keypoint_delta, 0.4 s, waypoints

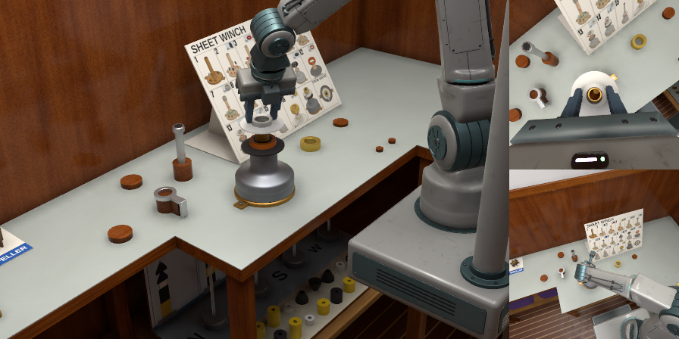R -13 621 1343, -12 91 39, 96 1 27, 42. Base. Camera 806, -2 49 87, 100 4 0

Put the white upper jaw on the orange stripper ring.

R499528500511501503493499497 B500500500
